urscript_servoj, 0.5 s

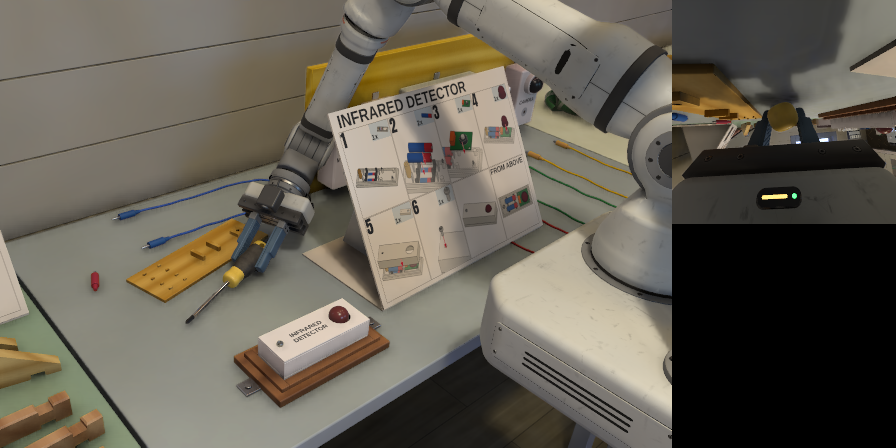R joints -8 66 90 63 64 26, 552 249 23, -30 76 -57, -93 -37 0, 33. Torso joints 593. Base. Camera -181 774 631, 62 -60 -51, -66 -74 6
servoj([-0.1387, 1.1479, 1.5759, 1.0987, 1.1142, 0.4524])
rq_move(178)
set_torso([0.593])
set_base([0.000, 0.000, 0.0000])

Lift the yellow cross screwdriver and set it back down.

servoj([-0.1393, 1.1620, 1.5649, 1.0940, 1.1100, 0.4593])
rq_move(147)
